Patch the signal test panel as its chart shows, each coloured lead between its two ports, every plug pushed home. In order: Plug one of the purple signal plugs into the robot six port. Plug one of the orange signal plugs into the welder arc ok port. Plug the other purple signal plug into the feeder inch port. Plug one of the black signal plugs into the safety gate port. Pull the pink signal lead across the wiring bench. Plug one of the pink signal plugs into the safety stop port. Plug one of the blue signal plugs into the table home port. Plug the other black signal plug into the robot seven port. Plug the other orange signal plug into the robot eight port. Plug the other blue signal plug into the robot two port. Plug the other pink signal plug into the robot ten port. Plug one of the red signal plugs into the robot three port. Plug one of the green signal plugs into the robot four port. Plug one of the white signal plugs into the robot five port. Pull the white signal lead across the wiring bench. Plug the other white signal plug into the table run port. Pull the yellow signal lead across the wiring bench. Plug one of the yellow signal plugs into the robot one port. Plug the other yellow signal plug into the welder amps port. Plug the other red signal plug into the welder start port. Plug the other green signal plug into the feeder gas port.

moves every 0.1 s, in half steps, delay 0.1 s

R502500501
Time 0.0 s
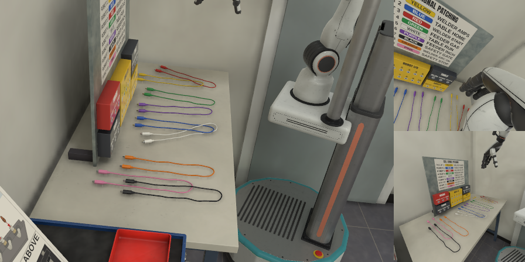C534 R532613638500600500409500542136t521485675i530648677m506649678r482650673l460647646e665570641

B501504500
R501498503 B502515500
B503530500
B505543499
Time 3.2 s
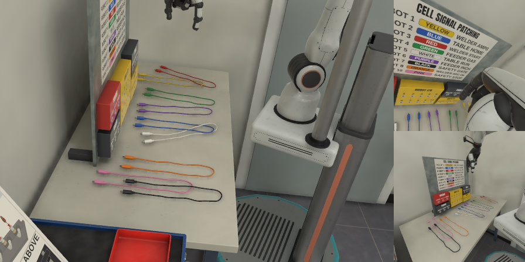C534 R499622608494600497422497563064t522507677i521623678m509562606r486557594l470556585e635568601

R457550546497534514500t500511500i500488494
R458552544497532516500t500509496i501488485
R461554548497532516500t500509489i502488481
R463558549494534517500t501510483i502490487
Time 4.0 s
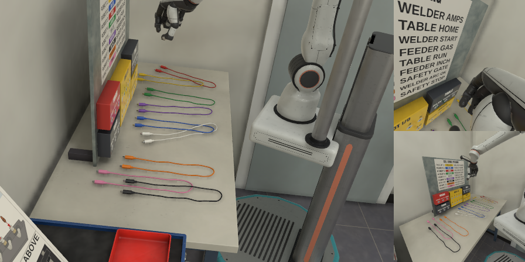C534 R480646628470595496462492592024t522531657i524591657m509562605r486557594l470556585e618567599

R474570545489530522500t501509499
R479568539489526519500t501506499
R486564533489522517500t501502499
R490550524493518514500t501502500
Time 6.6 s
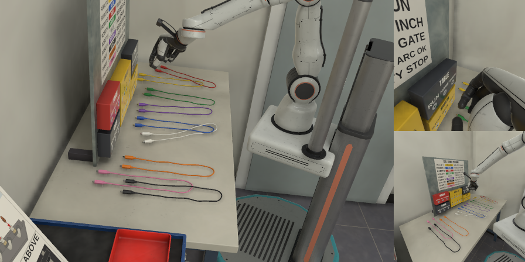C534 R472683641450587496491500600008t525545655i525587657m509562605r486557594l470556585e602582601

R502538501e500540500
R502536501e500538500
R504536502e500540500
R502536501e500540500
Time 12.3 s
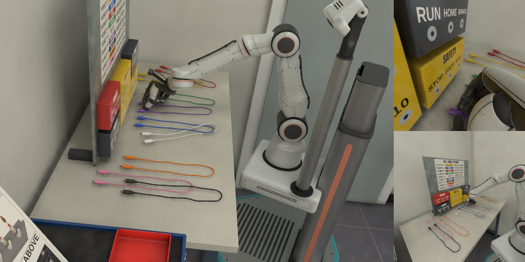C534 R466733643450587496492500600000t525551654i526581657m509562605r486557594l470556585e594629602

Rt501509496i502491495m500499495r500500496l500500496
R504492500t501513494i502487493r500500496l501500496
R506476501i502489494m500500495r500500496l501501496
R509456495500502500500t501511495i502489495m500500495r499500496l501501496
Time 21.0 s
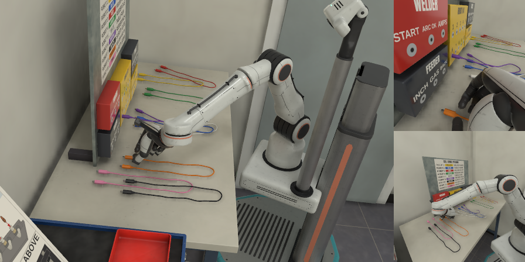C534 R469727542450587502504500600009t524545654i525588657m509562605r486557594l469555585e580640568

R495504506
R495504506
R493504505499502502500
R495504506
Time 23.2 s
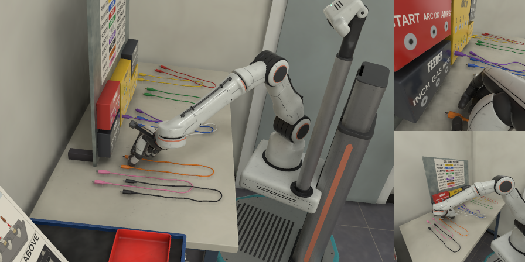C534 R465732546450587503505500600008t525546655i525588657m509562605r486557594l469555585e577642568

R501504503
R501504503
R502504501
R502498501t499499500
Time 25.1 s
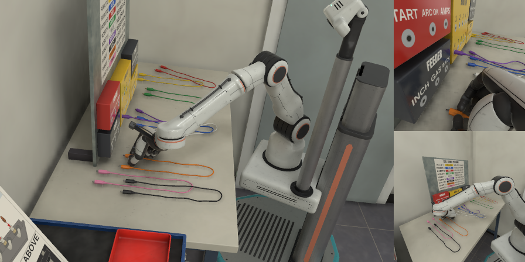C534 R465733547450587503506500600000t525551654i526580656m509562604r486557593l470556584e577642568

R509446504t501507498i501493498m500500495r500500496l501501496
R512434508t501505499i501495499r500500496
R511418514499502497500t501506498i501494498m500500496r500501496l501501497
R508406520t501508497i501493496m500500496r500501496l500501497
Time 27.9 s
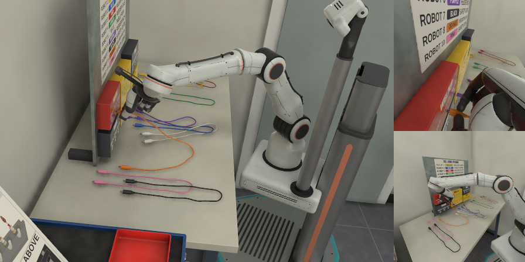C534 R456692555454588505510500600000t524551654i526579656m510564589r486561579l469559572e576641572

Rt503511495i502490495
Rt503515493i502487493
Rt504522489i504480489m500500501r499500500l501500501
R497498501t504523488i504479488
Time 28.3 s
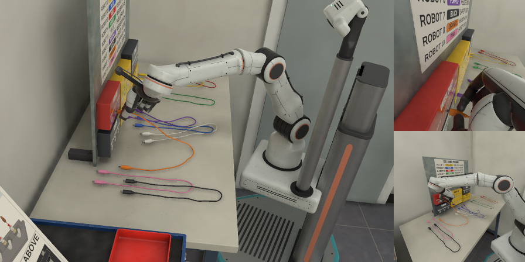C534 R456692555453588504510500600000t524552654i526579656m510564589r486561579l469559572e576641572

hold
R495500502i504478487m500500499
R493500501
R491500500
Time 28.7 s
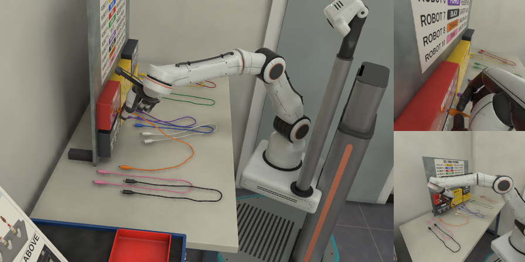C534 R456692555453588504510500600000t524553654i527579657m510564590r485561580l469559572e575642572

R489500499
R488500501500500500500
R486500502
R484500501
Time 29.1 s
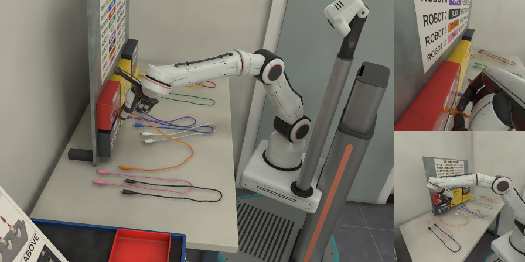C534 R455692555453588505510500599000t524553654i526579657m510564589r485561580l469559572e574642572

R487498500
R484498501
R484500501
hold
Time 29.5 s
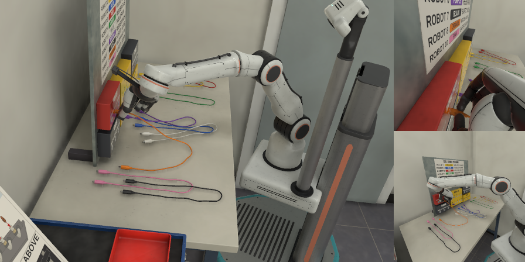C534 R454692555453588504511501599000t523553654i526580657m510564589r485561580l469559572e573644571

R500500500
hold
hold
hold
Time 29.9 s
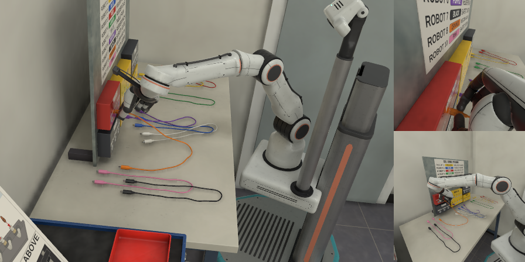C534 R454692555453588505510500599000t523553654i526580657m510564589r485561580l469559572e574643571

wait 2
R498498499t502511495i502488494
R500498500t499500500i500499500l500500501
R503498499t500499500i500501500l500500501
R503500499t500498500i500501500l501500500
Rt500498499i500501499l501500500
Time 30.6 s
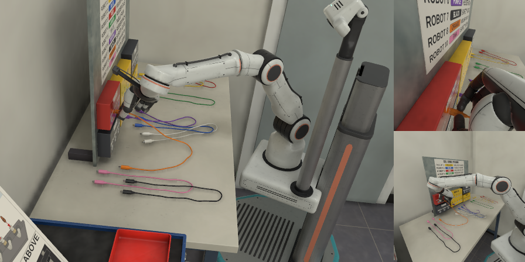C534 R454692555453588504510500600000t523552654i526581657m510564589r485561580l468559573e574643571

R506498501t500497500i500502500
R520488501t501495500i499506499m500499506r501497504l501498503
R534478503i499506499m500499508r500498504l500498504
R542470523500502500500i499504500m499499508r500498509l501498508
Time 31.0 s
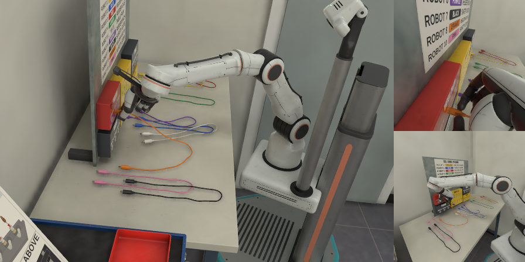C534 R456691554453588504510500600005t523548654i526585657m510563590r486560581l469558574e575642572

R544470546500506500500i500500501m499500509r500499507
R534478572500508500500i500499500m500500508r500500505l501500504
R518490591502510501500m500500503r500500503l501500502
R512496599502510501500m500500503r500500503l500500502
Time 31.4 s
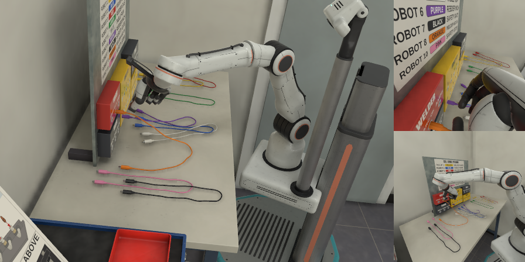C534 R464686564453588506513500599008t524546654i525588657m509562603r486558590l469556581e584635578

R511496601502510501500l500500502
R513494600501512503500r500499502l501499502
R513498602501512503500
R514506598502512501500
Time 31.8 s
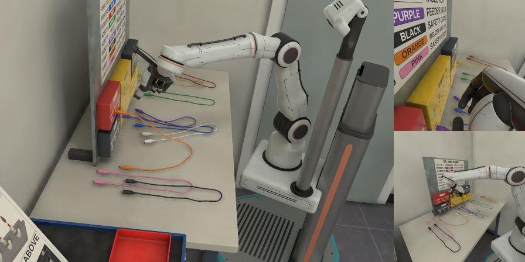C534 R466685586452587510520500598008t524546654i525588656m509562605r486558593l469556584e590631587

R514516598504514502500
R513530591503514504500
R512544584503514504500
R510564565503514504500
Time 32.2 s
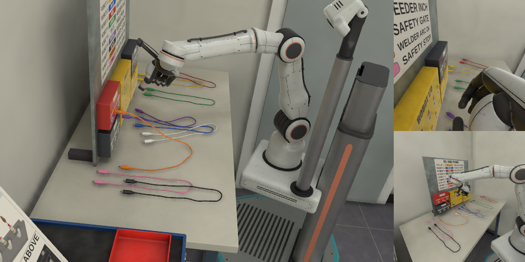C534 R469689607451586514529500596008t524546654i525588656m509562605r486557594l470555585e594629592

R509582551504514502500
R507594537504512502500
R503594526501510503500
R497588519501508503500
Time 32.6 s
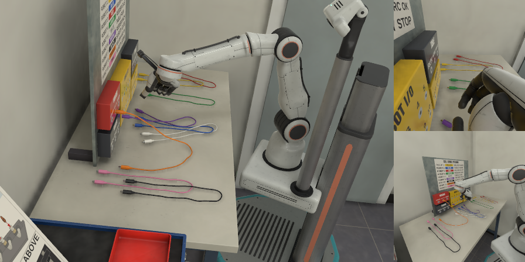C534 R470706619451585520538500593008t524546654i525588656m509562605r486557594l470555585e592629594

R492574516502506501500
R489558513
R489540508
R496520505
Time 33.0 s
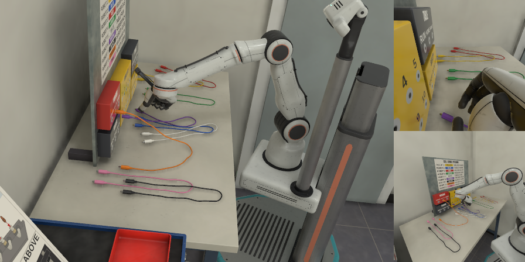C534 R469723623451584523542499591008t524546654i525588656m509562605r486557594l470555585e584633593

hold
hold
hold
hold
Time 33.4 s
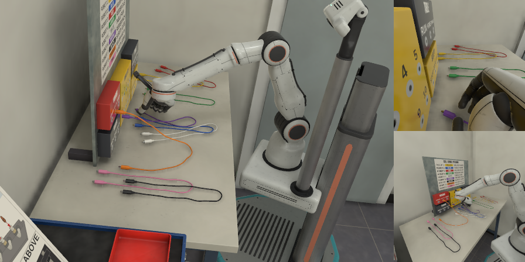C534 R468726623451584523542499591008t524546654i525588656m509562605r486557594l470555585e582633593

R498502504
R496504507499498502500
R496504507
R496502507
R496504507500498500500
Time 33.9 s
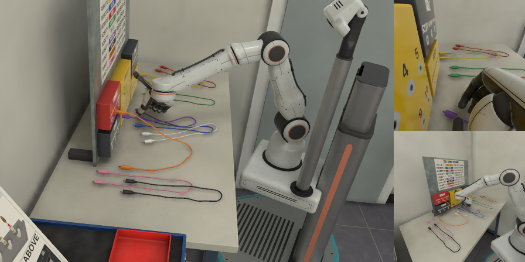C534 R467727624450584522541500591008t524546654i525588656m509562605r486557594l470555585e582634593

R496504507
R496504507499498502500
R496504507
R498504508
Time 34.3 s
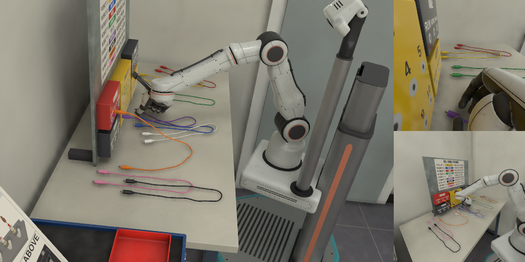C534 R465728626450584522540500592008t524546654i525588656m509562605r486557594l470555585e581634593

R500506509500498500500
R502506510
R502506510
R502504510
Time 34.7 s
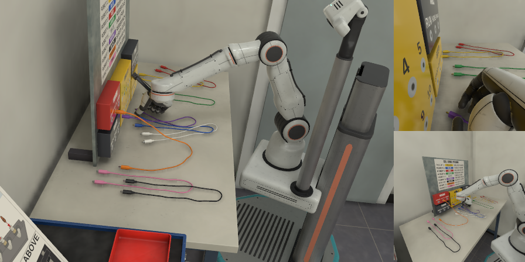C534 R465730627450584521539500592008t524546654i525588656m509562605r486557594l470555585e580634594

R503506508
R505504509
R505504507t501500501
R504506506
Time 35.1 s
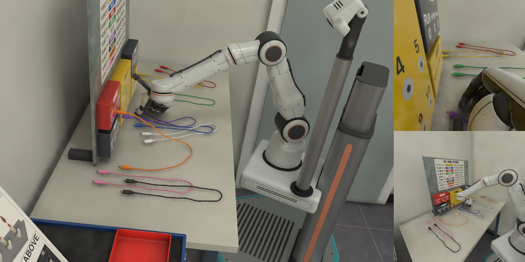C534 R465731629450584521539500592008t524546654i525588656m509562605r486557594l470555585e580634594

R503504504
R501506503500500500500
R501504503
R502504501t499500500
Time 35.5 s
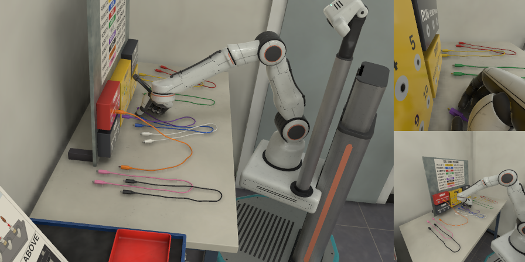C534 R465733630450584521539500592008t525546655i525588656m509562605r486557594l470555585e579634595

R504506502
R502498501
hold
hold
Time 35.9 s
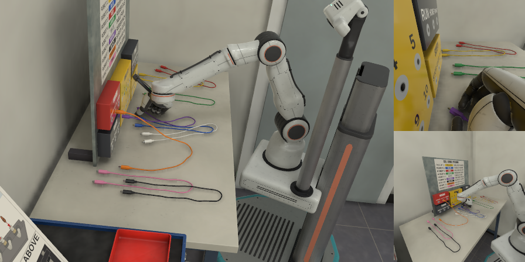C534 R465733630450584521539500592008t525546655i525588656m509562605r486557594l470555585e579634595

hold
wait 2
R504500502t499504500i500496500
Rt500504500
R504502502t500504500i501495500
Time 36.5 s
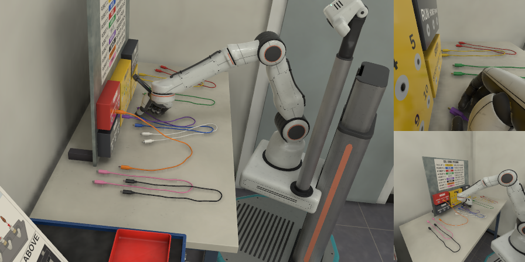C534 R465733630450584521539500592005t525548655i525586657m509562605r486557594l470555585e579634595

Rt500503500i501495500
Ri500495500
Rt500502498i501496498m500500499r500500499l500500499
Rt500508495i501492495m500500495r500500496l501500496
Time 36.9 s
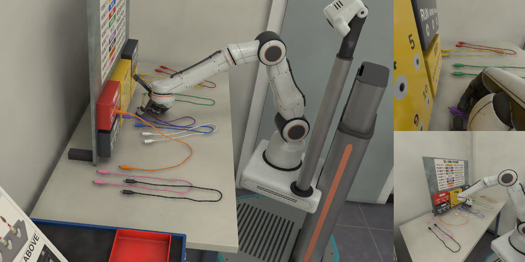C534 R465733630450584521539500592000t525550655i526582657m509562605r486557594l470555585e580634595

R502500501t501513493i502488492r500500496
R504484500t501510496i502491495m500500495r500500496l501501496
R508466497t501506499i501494498m500500496r500500496l501501496
R510446494t501504499i501496499m500500496r500501496
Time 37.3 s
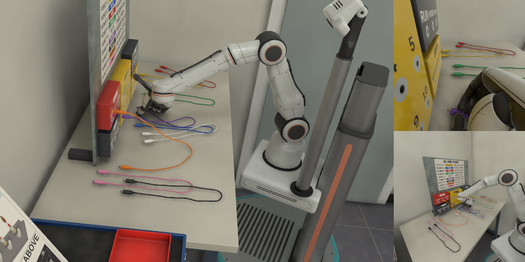C534 R465731630450584521539500592000t524552653i526580655m509562599r486557589l470556580e580634595

R510430489500498500500t501504499m500500496r500501496l500501497
R508416484500496500500t501505498i501495497m500500496r500501496l500501497
R506406478500494500500t501506498i501493497m500500496r500501496l500501497
R505400476498494499500t501508497i501492496m500500496r500501496l500501497
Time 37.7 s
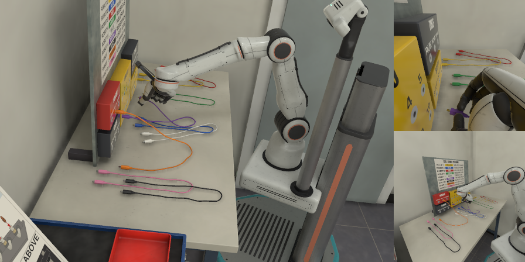C534 R467715626449584520537500593000t525552653i526580656m509562594r486558583l470557575e587631595

R504404473498494499500t502509496i502491495m500501497r499501497
R504410460500492500500t502511495i502489494m500502498r499502498l500501498
R505418444501492498500t502512495i502488494m500502498l500501499
R507434427501494498500r500502499
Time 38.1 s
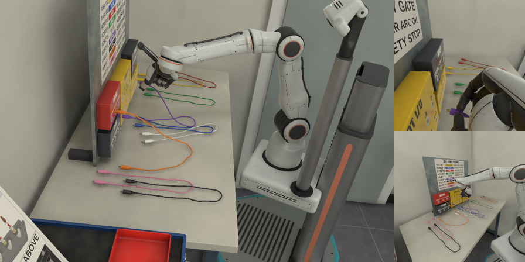C534 R468694618449584516531500595000t525552653i527580656m509564590r486560580l469559572e594629595

R507450417500494500500t502514494i502487493
R507466408500492500500
R507478403500492500500
R507488399500494500500
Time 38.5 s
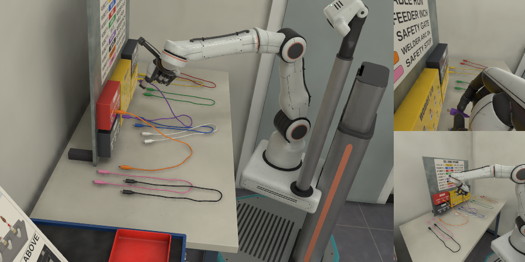C534 R469685599449585514527500596000t524553654i526580656m509564589r486561579l469559572e595629591

R509496400500494500500
R509502400498494499500
R509504400498494499500
R508512402498492499500
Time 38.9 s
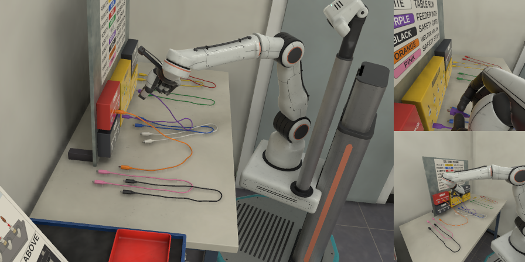C534 R471684577449585513523500597000t524553654i526580656m509564589r486561579l469559572e592630585

R508522402498492499500
R508534406500492500500
R507548417500492500500
R506568429498490499500
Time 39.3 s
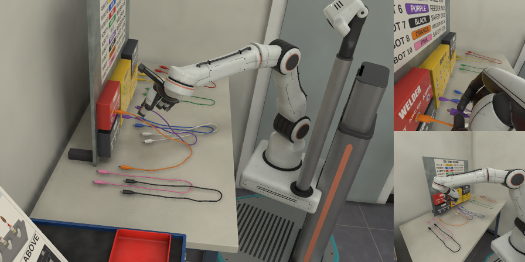C534 R472689555449585510518499598000t524553654i526580656m509564589r486561579l469559572e588634577

R504580446497490501500
R500590460497492501500
R493592470498492499500
R477580480496492498500
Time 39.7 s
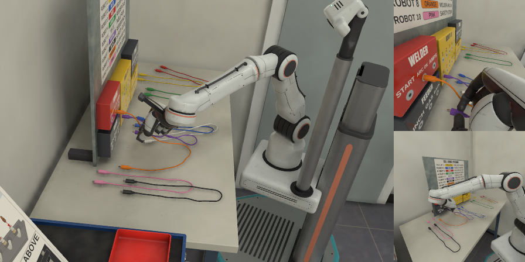C534 R472708544448585507512499599000t524553654i526580656m509564589r486561579l469559572e585637571

R461562490
R454540498498498499500
R462520501
R478508505
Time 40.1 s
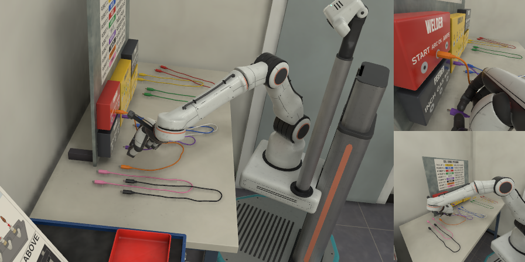C534 R463720541449586506510499600000t524553654i526580656m509564589r486561579l469559572e578643566

hold
Rt502512495i502488494
Rt501507497i501492496r499501499
Rt501506498i501494497
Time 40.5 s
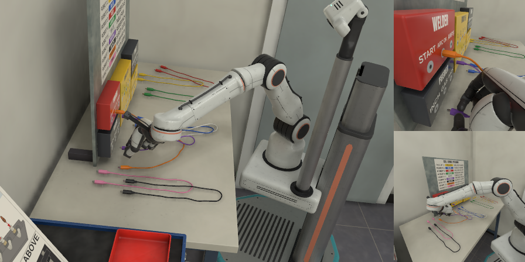C534 R462720541449586505510500600000t524553654i526580656m509564589r486561579l469559572e576644566

hold
R500498500
R493496501500496500500
R484496501499494497500
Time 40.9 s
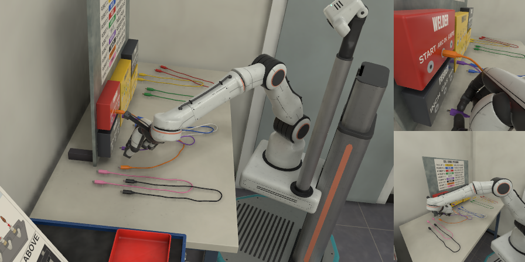C534 R461720541449586505509500600000t524552654i526580656m509564589r485561579l469559572e576644566

R481496502499496497500
R483498503499498497500
R483498503
R486498502
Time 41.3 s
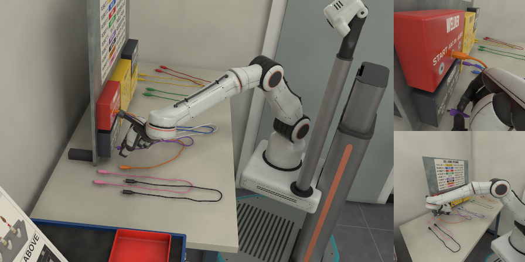C534 R457720541451587503506500600000t524552654i526580656m509564589r485561579l469559572e573646565

R489498499
R493498501
hold
Rt502507497i502492497
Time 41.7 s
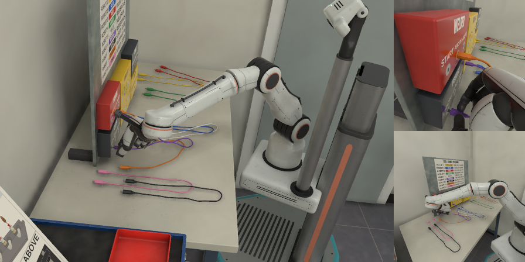C534 R455720541451587503506500600000t523552654i526580656m509564589r485561579l469559572e572647565

Rt502509496i502490495
Rt502510496i502489495
Rt503514494i503486493m500499501r500500501
Rt504521489i504479488
